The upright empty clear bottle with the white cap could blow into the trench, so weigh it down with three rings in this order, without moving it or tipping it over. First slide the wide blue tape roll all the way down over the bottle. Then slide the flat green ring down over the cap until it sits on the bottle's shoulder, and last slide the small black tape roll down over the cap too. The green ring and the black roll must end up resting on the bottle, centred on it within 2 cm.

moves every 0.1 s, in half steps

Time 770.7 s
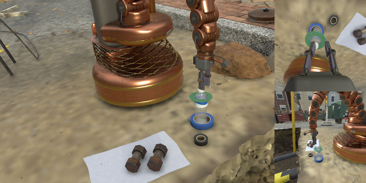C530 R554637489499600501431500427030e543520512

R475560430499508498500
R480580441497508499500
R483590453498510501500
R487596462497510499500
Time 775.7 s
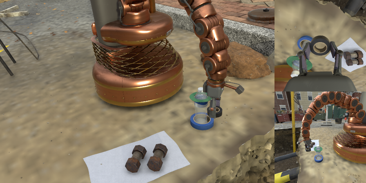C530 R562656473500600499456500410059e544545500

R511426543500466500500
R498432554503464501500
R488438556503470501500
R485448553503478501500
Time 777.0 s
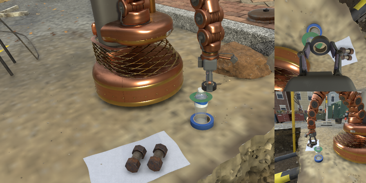C530 R559637490500600500481500402059e547521514

R496502511
R488506523
R483510534
R477512541
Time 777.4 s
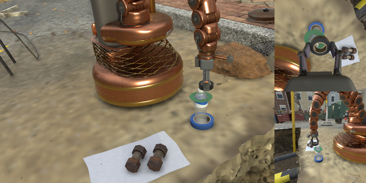C530 R556639495500600500481500402059e547520516

R481512535
R486512528
R489514518
R493512510
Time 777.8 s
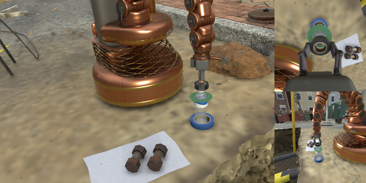C530 R553642500500600500481500402059e546521517

R498506505
hold
hold
hold
R499504498
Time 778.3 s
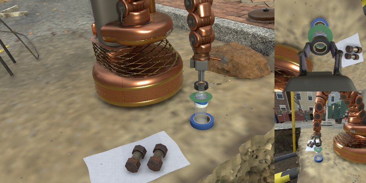C530 R553643501500600500481500402059e546522518

R499508498
R500510500
R500512500
R500516500
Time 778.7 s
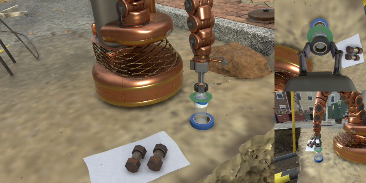C530 R553645501500600500481500402059e547524517

R500518500
R500518500
R500516500
R498510501
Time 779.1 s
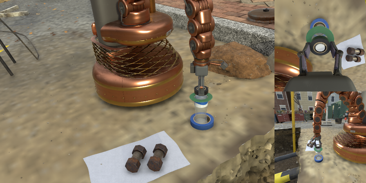C530 R553649501500600500481500402059e547527515

hold
hold
hold
R502500499500500500519
hold
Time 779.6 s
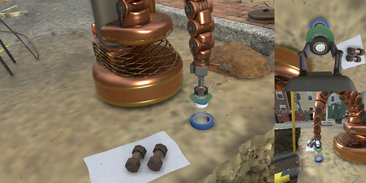C530 R553649501500600500481500402059e547528515

hold
hold
hold
hold
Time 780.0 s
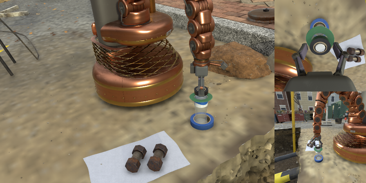C530 R553649501500600500481500402078e547528515

R500494500
R500484500
R500472500
R500460500
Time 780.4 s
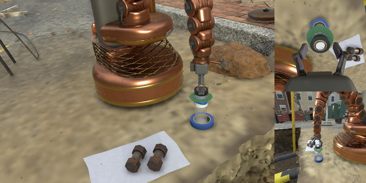C530 R553647501500600500481500402078e547525516

R494452507
R487448519
R477450537
R463456554503500501500
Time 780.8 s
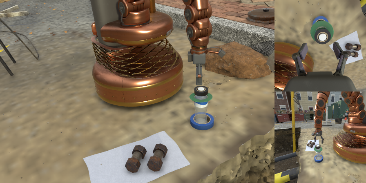C530 R551636503500600499481500402078e543514521

R458464558
R462474557
R472480541
R480490529
